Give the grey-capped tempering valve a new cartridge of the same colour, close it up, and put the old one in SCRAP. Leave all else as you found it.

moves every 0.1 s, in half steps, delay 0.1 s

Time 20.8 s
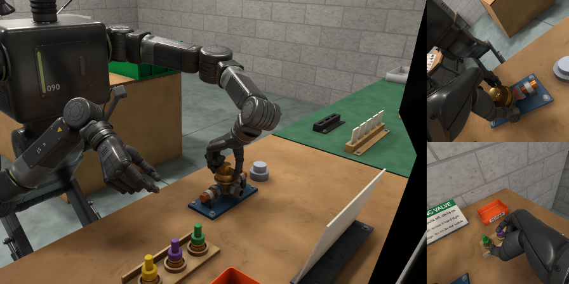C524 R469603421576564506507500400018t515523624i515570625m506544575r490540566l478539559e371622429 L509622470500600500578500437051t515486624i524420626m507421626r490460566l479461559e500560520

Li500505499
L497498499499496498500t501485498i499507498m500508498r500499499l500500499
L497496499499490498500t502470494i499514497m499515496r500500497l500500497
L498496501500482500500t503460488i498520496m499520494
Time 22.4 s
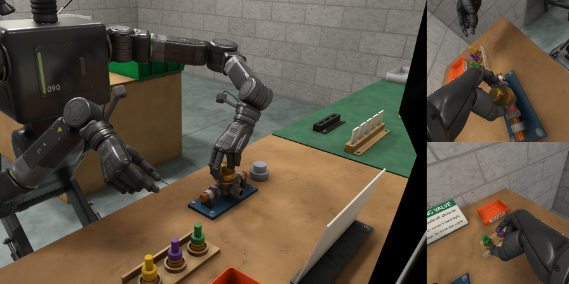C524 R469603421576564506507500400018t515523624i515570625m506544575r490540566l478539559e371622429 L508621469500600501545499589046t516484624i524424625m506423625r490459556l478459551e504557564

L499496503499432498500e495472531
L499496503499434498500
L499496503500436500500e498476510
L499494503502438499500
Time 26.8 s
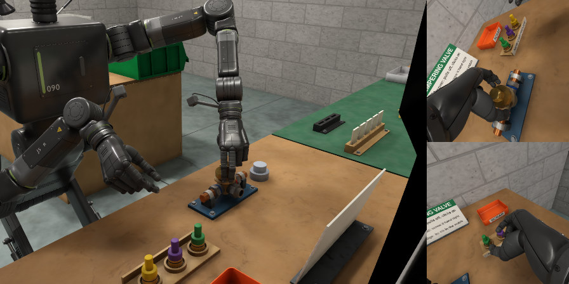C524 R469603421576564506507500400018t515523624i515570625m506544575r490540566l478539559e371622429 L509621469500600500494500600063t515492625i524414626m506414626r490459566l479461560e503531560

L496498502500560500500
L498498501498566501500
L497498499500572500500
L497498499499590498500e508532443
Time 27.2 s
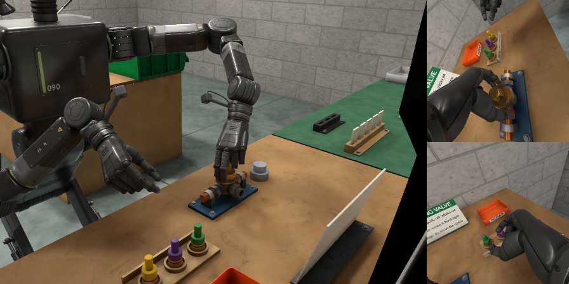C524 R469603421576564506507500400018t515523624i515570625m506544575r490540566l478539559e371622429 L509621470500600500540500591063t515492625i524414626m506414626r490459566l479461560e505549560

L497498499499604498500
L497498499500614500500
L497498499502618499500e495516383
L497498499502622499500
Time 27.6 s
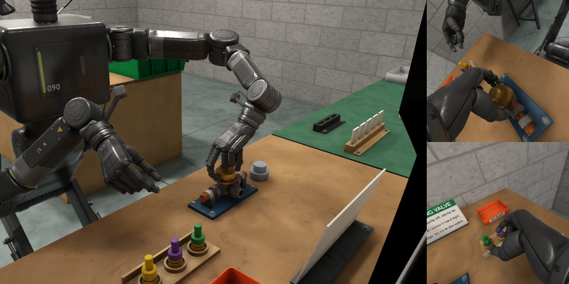C524 R469603421576564505507500400018t515523624i515570625m506544575r490540566l478539559e371622429 L509621470500600500588500548063t515492625i524414626m506414626r490459566l479461560e506553547

L497498499501622497500e478498384
L498498501501620497500
L498496501501610497500
L499498503504568498500
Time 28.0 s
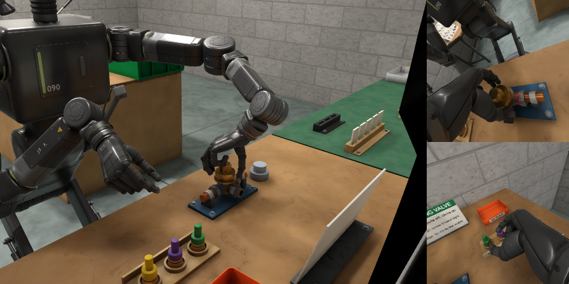C524 R469603421576564505507500400018t515523624i515570625m506544575r490540566l478539559e371622429 L508621469499600499592500461063t515492625i524414626m506414626r490459566l479461560e502554524

L501498502
hold
hold
hold
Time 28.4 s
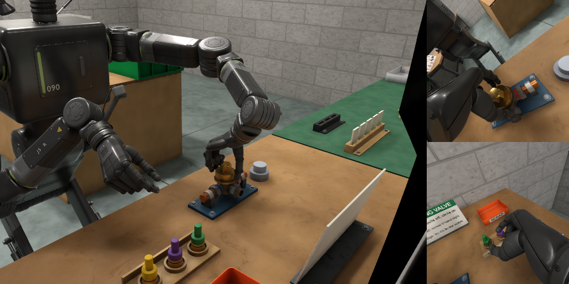C524 R469603421576564506507500400018t515523624i515570625m506544575r490540566l478539559e371622429 L508621470499600500577501436063t515492625i524414626m506414626r490459566l479461560e500554519

Lm500501500
Lt500496500i500504500m500505500
Lm500505499
Lt500496500i500504500m500506499
L498498501499498498500t500496500i500505500m500506500
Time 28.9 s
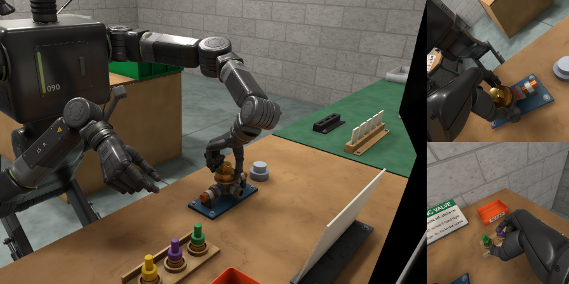C524 R469603421576564506507500400018t515523624i515570625m506544575r490540566l478539559e371622429 L508621470500600500577500436056t515489625i524418626m506419625r490459566l479461560e500554519

Lt500496500i500505500
L498498501500498500500t500496500i500505500m500505500
L498498501500494500500t500501500i500505500m500500499
L498498501500490500500t500495500i500503500m500503499l500500499
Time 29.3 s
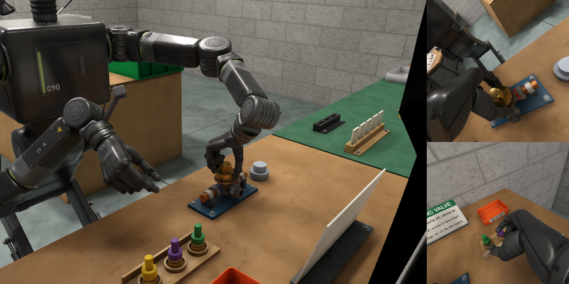C524 R469603421576564506507500400018t515523624i515570625m506544575r490540566l478539559e371622429 L508621470500600500578500437050t515487625i524422626m506422626r490459566l479461560e500554519

L500498500500482500500t501484498i499507499m500508498r500500498l500500497e502496508
L500496500500468500500t502474495i499511498m500513497r500500497l501500497
L498496501500446500500t502474494i499512497m500513496
L498498501498424501500t503473494i498515497m500516496r500500497l501499498e518504556
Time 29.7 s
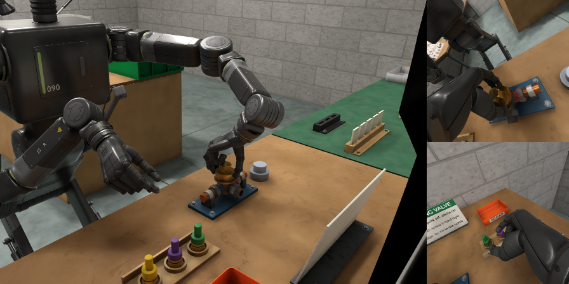C524 R469603420576564506507500400018t515523624i515570625m506544575r490540566l478539559e371622429 L508621470500600501591500459047t515484624i524423626m506422625r490459563l479461557e501554523

L498496501497402499500r500500497l501500498
L498496501499388498500l500500498e521492601
L498496501500382500500t502474494r500500497l500500498
L500496500500382500500e507484612
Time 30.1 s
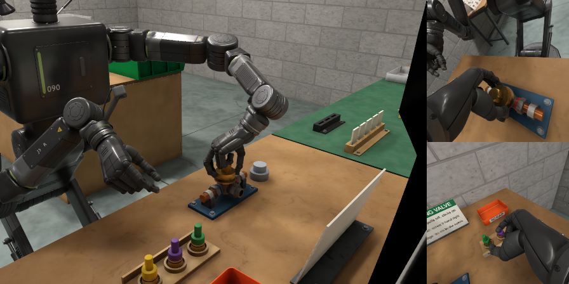C524 R469603421576564506507500400018t515523624i515570625m506544575r490540566l478539559e371622429 L508621470500600501597499525046t515484624i524424625m506423625r490460561l479460555e505554537

L500496500497386499500r500499497l500499498
L499496503497390499500e494470594
L499496503497408499500
L498496501499428498500r499499498l500499498
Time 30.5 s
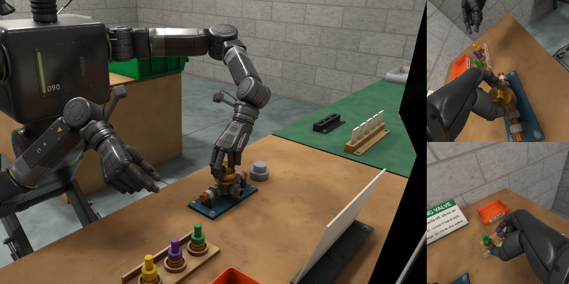C524 R469603421576564506507500400018t515523624i515570625m506544575r490540566l478539559e371622429 L508621470500600500548500588046t515484624i524423625m506423625r490459558l479459553e505549558

L498496501501440497500e494456516
L500496500499442498500
L499496503500444500500
L499496503500448500500e496476502
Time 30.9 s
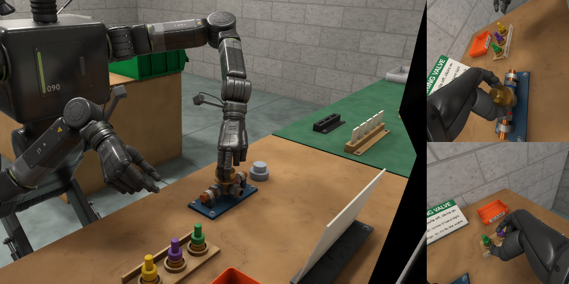C524 R469603421576564506507500400018t515523624i515570625m506544575r490540566l478539559e371622429 L508621469500600500504500600046t516484624i524423625m506423625r490458556l478458551e504541563

L498496501502452499500e500504509
Re502500499 L498496501502452499500e502528513
L498496501500450500500e502540514
L499496503500438500500
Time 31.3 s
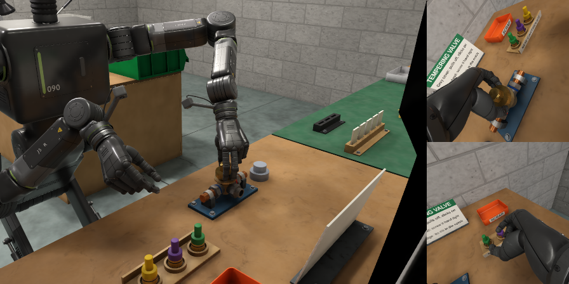C524 R469603421576564506507500400018t515523624i515570625m506544575r490540566l478539559e371622429 L508621469500600500469500595046t516484624i524423625m506423625r490458556l478458551e504540565

L499494503502424499500
L498494501501412497500
L498494501499398498500
L498494501500386500500e507510408
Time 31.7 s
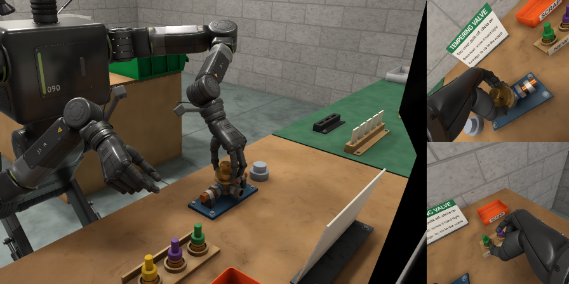C524 R469603421576564505507500400018t515523624i515570625m506544575r490540566l478539559e371622428 L508621469500600500416500554046t517484624i524423625m506423626r490458556l478458551e505548557

L498494501500380500500
L498492501502378499500e494512390
L498492501502380499500t499473494i499514497r500499500e488516401
L498492501502380499500e482502407
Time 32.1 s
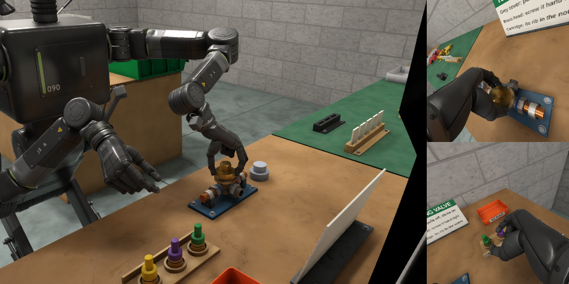C524 R469603421576564506507500400018t515523624i515570625m506544575r490540566l478539559e371622429 L509621469499600500402499479047t516485624i524424625m506423625r490458556l478458551e505550540

L496492502502382499500e476468412
L496492502502386499500e473456420
L496490502499424498500e481468451
L496490502499470498500
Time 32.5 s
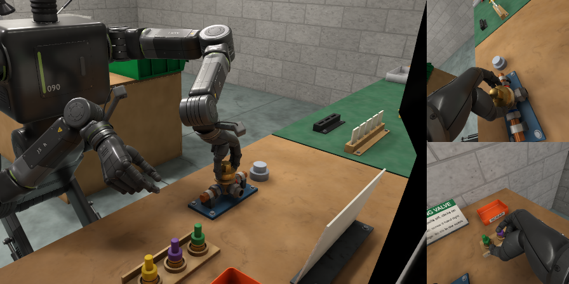C524 R469603420576565506507500400018t515523624i515570625m506544575r490540566l478539559e371622429 L509621469500600500453500412046t514485624i525424625m507423626r490457556l478458551e500545519

hold
Lt503473494
Lt502478496i498510498m499512497
L498492501500502500500t501492499i499504499m500505499
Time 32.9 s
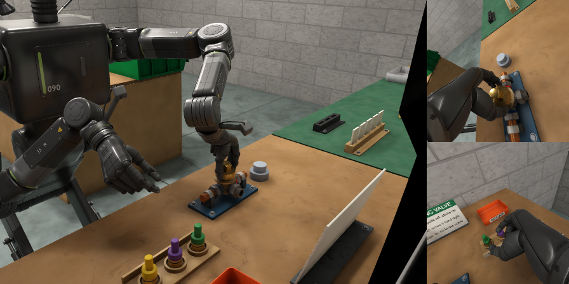C524 R469603421576564506507500400018t515523624i515570625m506544575r490540566l478539559e371622429 L509621470500600500455500411047t515485624i525424625m507423626r490457556l478458551e499545519

Lt499500500i500499500m500499500
L498492501500504500500t499501500
L498494501500508500500t499501500i500498500m500498500
L496498502500518500500t499502500i500498500m500498500
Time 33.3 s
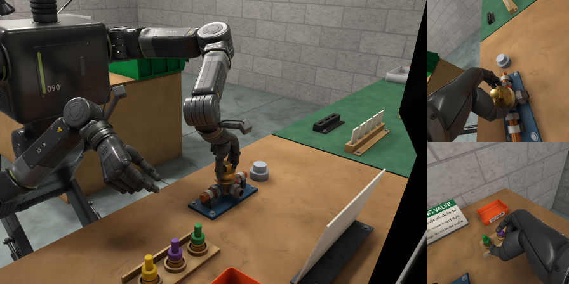C524 R469603421576564506507500400018t515523624i515570625m506544575r490540566l478539559e371622429 L509620470500600500453500412051t515487625i525422625m506422626r490457556l478458551e499544519

L498500501500530500500t500504500i500495500m500495500r500500501l500500501
L498500501500552500500t500506500i500493500m500493500r500501502l500500503
L498498501500576500500t501504500r500502506l500501503e508478531
L499498503500598500500i499497500m500497500r500501504l501502506
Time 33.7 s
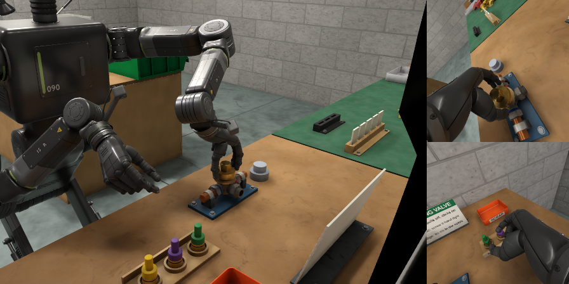C524 R469603421576564506507500400018t515523624i515570625m506544575r490540566l478539559e371622429 L508620469500600500429500430061t514492625i525416625m506416626r490458558l478459553e500543522

L499498503500612500500t501500500m500500499l501501503e515468573
L498500501500618500500t500499500r500500502l500500503
L498498501500620500500r500500502l500500502e511484597
L496500502500618500500e511508610
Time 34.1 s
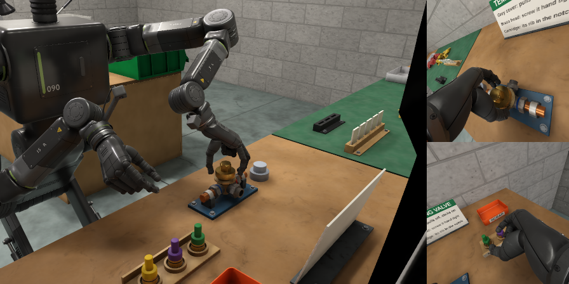C524 R469603421576564506507500400018t515523624i515570625m506544575r490540566l478539559e371622429 L509620470500600500401500516062t515492625i524415625m506415625r490459563l478460557e504536542

L498498501500618500500r500500502
L498498501500606500500r500500502l501500501
L498498501498594501500
L498500501498584501500r500500502l500501501e491480533
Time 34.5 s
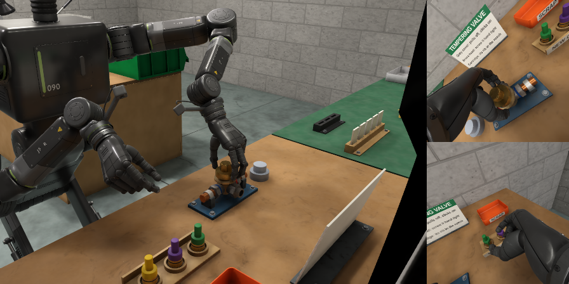C524 R469603421576564506507500400018t515523624i515570625m506544575r490540566l478539559e371622429 L508620470500600501436499577062t515492625i524415625m506415625r490459565l479460559e504538557

L502498499498566501500r500501501l500501501
L501496497500550500500
L501496497500544500500e498490496
L500496500500544500500e503518510
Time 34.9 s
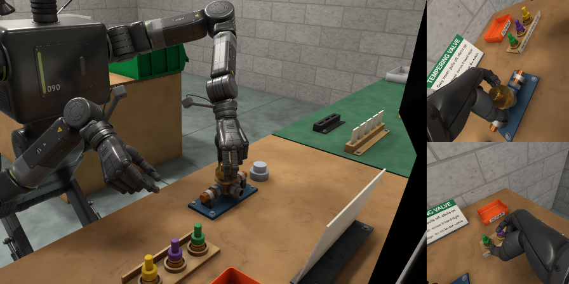C524 R469603421576564506507500400018t515523624i515570625m506544575r490540566l478539559e371622429 L508620470500600500482500598062t515492625i524415625m506415625r490460566l478461560e503532561

L500498500500546500500e507548519
L498500501500552500500e507568519
L498500501500558500500
L496496500500564500500
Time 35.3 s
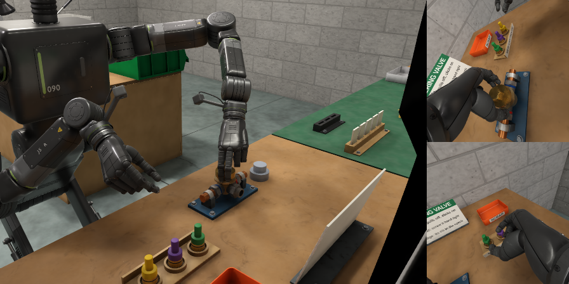C524 R469603421576565506507500400018t515523624i515570625m506544575r490540566l478539559e371623428 L509621470500600501518499598062t515492625i524415625m506415625r490460566l478461560e504544564

L496494500500570500500
L496498500500586500500e507532450
L497500499500602500500
L498498496500612500500
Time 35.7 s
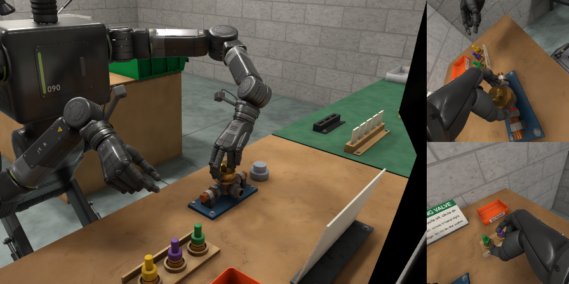C524 R469602421576564505507500400018t515523624i515570625m506544575r490540566l478539559e371622428 L509620470500600501565500576062t515492625i524415625m506415625r490460566l478461560e505550559

L497500499500618500500e496516389
L498498501500620500500
L498498501499622498500
L496500502501622497500e476496394
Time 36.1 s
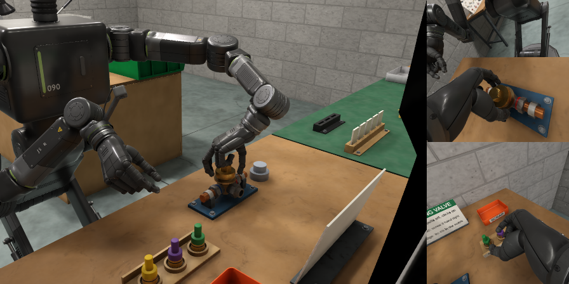C524 R469603421576564505507500400018t515523624i515570625m506544575r490540566l478539559e371622429 L509621470499600499600501500062t515492625i524415625m506415625r490460566l478461560e504554537

L498498501503616496500
L500494500503580496500
L501496502503534496500
L502498504501508497500
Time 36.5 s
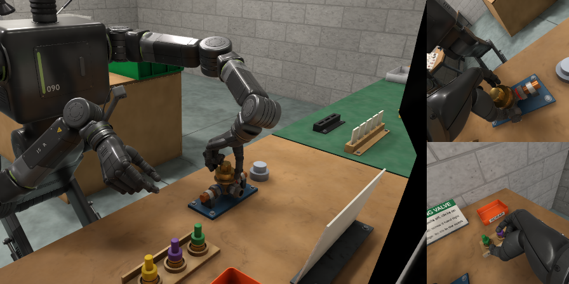C524 R469603420576564506507500400018t515523624i515570625m506544575r490540566l478539559e371622429 L508620469499600499578500437062t515492625i524415625m506415625r490460566l478461560e500554520

hold
hold
Li500502500m500502500
L497498499500498500500t500496500i500505500m500505500
hold
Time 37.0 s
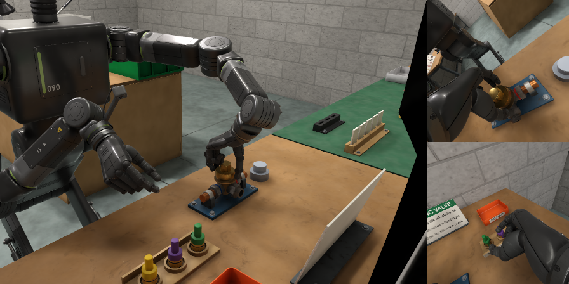C524 R469603421576564506507500400018t515523624i515570625m506544575r490540566l478539559e371622429 L509621470500600500577500436061t515492625i524416625m506416625r490460566l478461560e500554519

Lt500496500i500505500m500505500
L498498501502498499500t500496500i500505500m500505500
Lt500496500i500505500m500505500
L498498501500494500500t500496500i500501500m500499500
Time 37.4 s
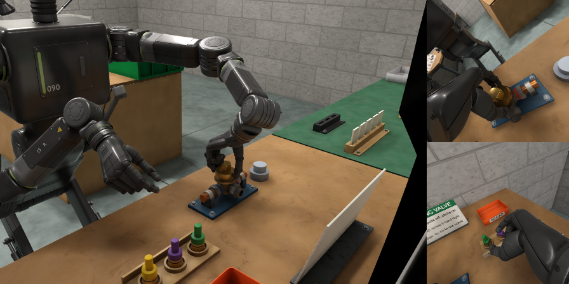C524 R469603421576564506507500400018t515523624i515570625m506544575r490540566l478539559e371622429 L508621470500600500578500437051t515487625i524421625m506421625r490460566l478461560e500554519

L498498501500490500500i500502500m500502500
L498498501500482500500t501486498i499507499m500507498r500500498l501499498
L498498501499468498500t502477495i499512498m500512497r500500497l501500497
L498496501499446498500t503474495i499513498m500512497e512498534
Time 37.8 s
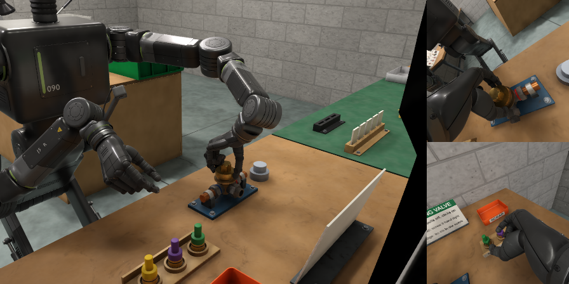C524 R469603421576564506507500400018t515523624i515570625m506544575r490540566l478539559e371622429 L508621470500600501584500445048t515485625i524422625m506422625r490460565l479461559e501555521

L498496501498424501500t503473494i499515497m499514497r500500497l501500497
L499496503498402501500r500500497e521496581
L499496503499388498500l501500498
L499496503499382498500r500500497l500500498
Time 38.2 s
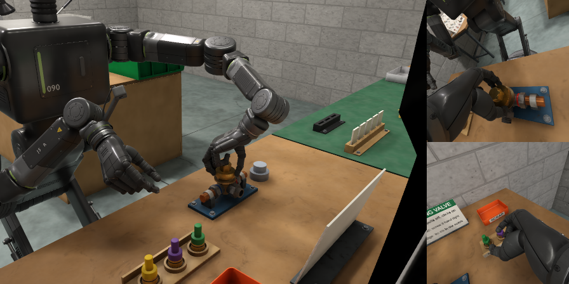C524 R469603421576564506507500400018t515523624i515570625m506544575r490540566l478539559e371622429 L508621470500600500600500503046t515484624i525423625m506423625r490460561l479461556e505554537

L498496501498380501500e508488618
L498496501498384501500r500499497l500500498
L499496503499392498500e495470587
L498494501499408498500r500499498l500499498
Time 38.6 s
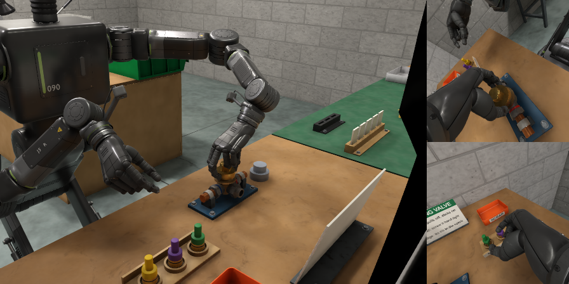C524 R469603421576564506507500400018t515523624i515570625m506544575r490540566l478539559e371622429 L508621470500600501563500578046t515484624i525423625m506423625r490460558l479461553e505550559

L498496501499428498500
L498496501499438498500e493458523
L499496503499442498500r499499499l500499499
L499496503500444500500
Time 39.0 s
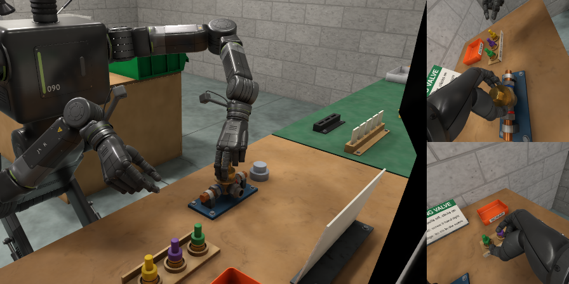C524 R469603421576564506507500400018t515523624i515570625m506544575r490540566l478539559e371622429 L508620469500600500520500598046t515484624i525423625m506423625r490459557l479460552e504544564

L496496502502448499500e498482505
Re500502500 L496496502502448499500i497515497m501514496r500498499l500499499e501512511
L498496501501448497500e501532515
L498496501501446497500e503540505
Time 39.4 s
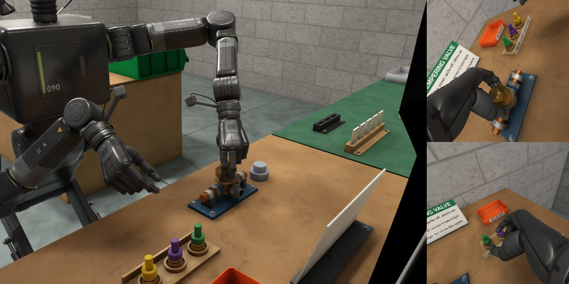C524 R469603421576564506507500400018t515523624i515570625m506544575r490540566l478539559e371622429 L508620470499600500480500598046t515484624i524423625m506423625r490458556l478459551e503541565

L498494501501434497500
L498494501500420500500
L498494501499408498500
L498494501501394497500e510512418
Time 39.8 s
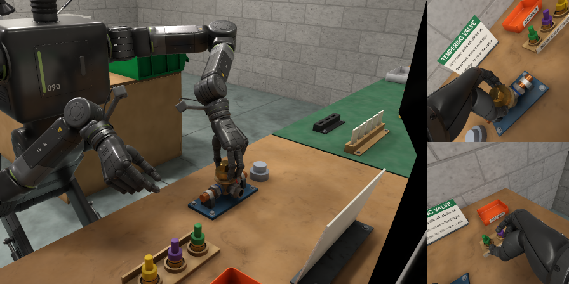C524 R469603421576564506507500400018t515523624i515570625m506544575r490540566l478539559e370622429 L508620470499600499431500572047t516484624i524422625m507423625r490457555l478458550e505549561

L498492501502384499500
L498492501502378499500e500510389
L497492499502378499500e492514386
L497492499502380499500e487512398
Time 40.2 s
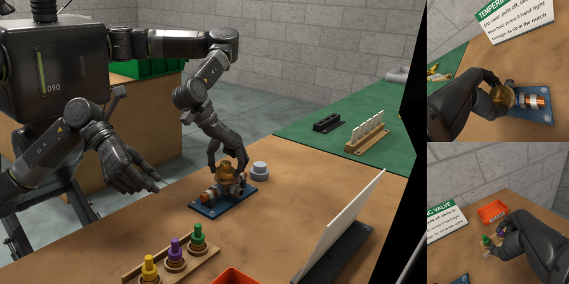C524 R469603421576564506507500400018t515523624i515570625m506544575r490540566l478539559e371622429 L508620470499600499400499506047t516484624i524423625m507424625r490457555l478458550e506551545

L498492501502380499500e479484401
L498492501502380499500e472448405
L498492501501396497500e474452426
L498490501499438498500e485478465
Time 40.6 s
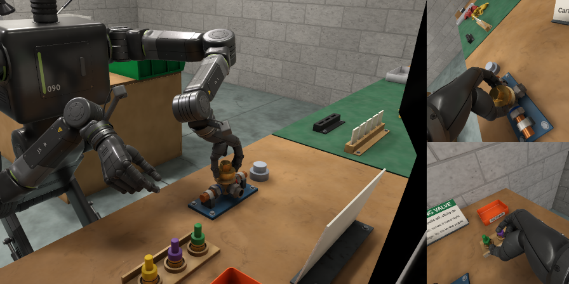C524 R469603421576564506507500400018t515523624i515570625m506544575r490540566l478539559e371622429 L508620470500600500440500420047t516485624i524423625m507423625r490457555l478458550e500545520

Le496492491
hold
hold
Lt500482497i499510499m500509498
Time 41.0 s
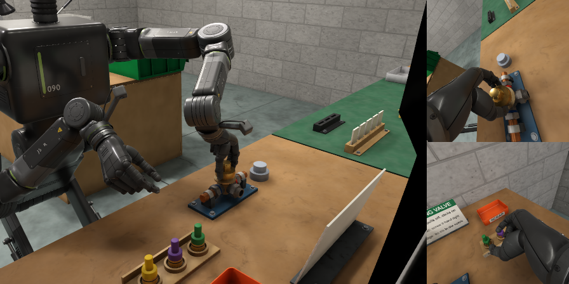C524 R469603421576564506507500400018t515523624i515570625m506544575r490540566l478539559e371622429 L508620470500600500455500411047t516485625i524423625m507424625r490457555l478458550e499545519

Lt500496500i500502500m500502500
L498492501500504500500t500501500i500499500m500499500
L498492501500508500500t500501500i500499500m500499500
L498496501500518500500t500501500i500498500m500498500
L498500501500532500500t500502500i500498500m500498500
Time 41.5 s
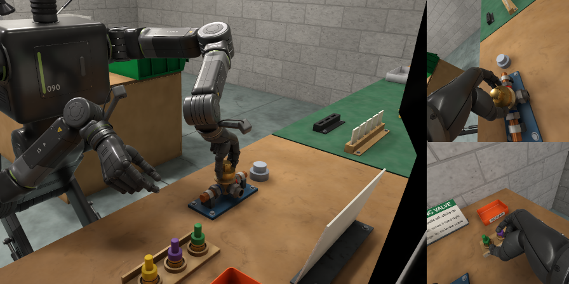C524 R469603421576564506507500400018t515523624i515570625m506544575r490540566l478539559e371622429 L508619470500600500451500413051t516487625i524421625m507422626r490457555l478458550e500544520

L498500501500556500500t500507500i500493500m500493500r500501502l500501501
L498498501500578500500t500506500i500494500m500493500r500504504l501502505
L498498501500600500500t499503500i500496500r500501505l501501504e512470554
L498500501500614500500m500499500r500501503l501501506
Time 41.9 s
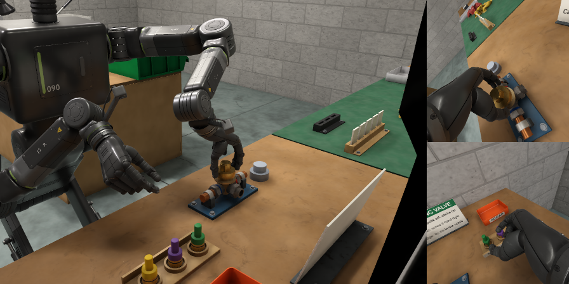C524 R469603420576564506507500400018t515523624i515570625m506544575r490540566l478539559e371622429 L509619469500600500422500437061t516492625i524416625m507416626r490458557l478459552e501542525

L498500501500618500500r500500506e515478586
L498500501500618500500l500501504
L498498501500620500500r500500505e505488604
L497498504500618500500r500500502
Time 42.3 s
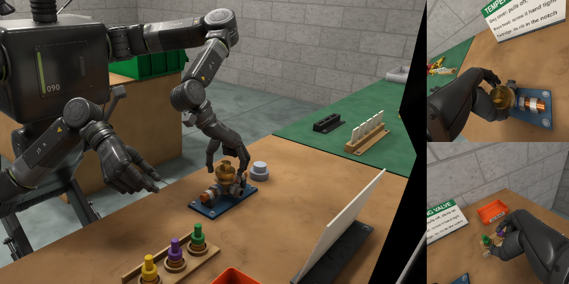C524 R469603421576564506507500400018t515523624i515570625m506544575r490540566l478539559e371622429 L508620469500600501404499529063t515492625i524415625m507415626r490460564l478461558e504536548

L498498501498606501500l501500501e495490587
L498500501498592501500
L498498501500582500500e491472527
L499496498498562501500
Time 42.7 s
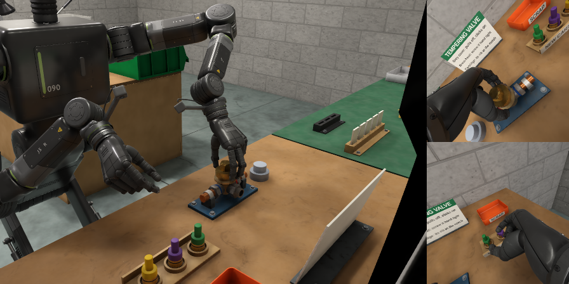C524 R469603421576564506507500400018t515523624i515570625m506544575r490540566l478539559e371622429 L508620470500600501444499583063t515492625i524415625m507415626r490460566l479461559e503535559

L501496497498544501500e490456485
L500498500500536500500e491462477
L502496499500536500500e498492492
L499498498500536500500
